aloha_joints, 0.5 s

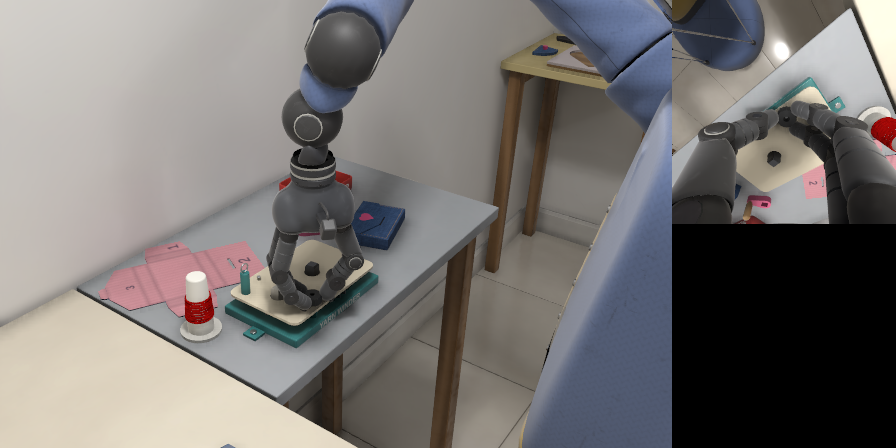R joints 127 6 -106 124 -60 24 161, 497 133 61, 0 -1 -100, 67 74 -1, 14, tips 0 -19 176, 15 18 178, -15 18 178. Torso joints 442. Camera -22 822 653, 50 -71 -49, -82 -58 1
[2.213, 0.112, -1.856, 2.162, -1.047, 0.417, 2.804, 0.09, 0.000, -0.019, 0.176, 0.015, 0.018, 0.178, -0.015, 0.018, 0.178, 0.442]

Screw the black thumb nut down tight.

[2.268, 0.104, -1.898, 2.162, -0.983, 0.439, 2.087, 0.17, 0.000, -0.024, 0.176, 0.015, 0.024, 0.178, -0.015, 0.025, 0.178, 0.443]
